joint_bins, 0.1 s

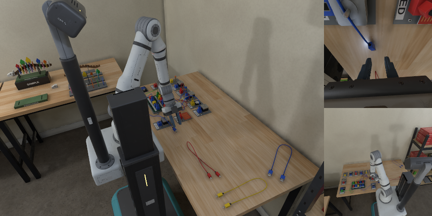R joints 66 29 144 117 -31 -10, 80 -298 60, -47 -7 -88, 9 -100 3, 31. Torso joints 497. Base. Camera -808 101 910, 76 -27 -60, -38 -92 -7

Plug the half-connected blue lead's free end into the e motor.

127 129 128 128 127 130 71 128 128 128 128
